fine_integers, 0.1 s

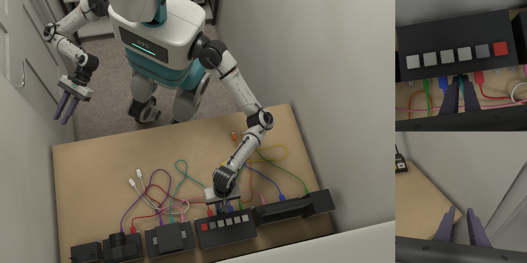R 488 -202 949, 86 -7 -50, -8 -100 0, 28. L 491 528 870, 21 18 -96, 64 -76 0, 11. Base. Camera 766 485 2255, -35 -13 -93, -47 88 5
48807,-20205,94911,26862,-1122,15417,2785,49092,52794,86965,-28340,-10350,-3978,1064,0,0,0

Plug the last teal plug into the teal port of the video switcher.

48810,-20211,94917,26857,-1121,15415,2785,48982,52745,86939,-28286,-10343,-4134,2064,-13,-10,1
